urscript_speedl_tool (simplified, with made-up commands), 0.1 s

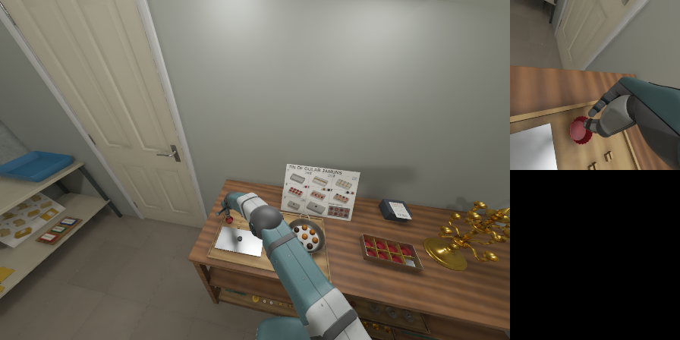R -163 844 623, 6 99 -11, -47 13 87, 0, tips 15 36 124, 16 58 126, 6 44 74. Base. Camera 890, 0 63 78, 100 0 0

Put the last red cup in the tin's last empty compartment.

speedl(in_tool([0.002, 0.006, 0.054, 0.00, 0.00, 0.00]), a=5)
rq_move(254)
set_thumb([0.000, 0.000, 0.000])
set_index([0.000, 0.000, 0.000])
set_middle([0.000, 0.000, 0.000])
set_base([0.000, 0.000, 0.00])
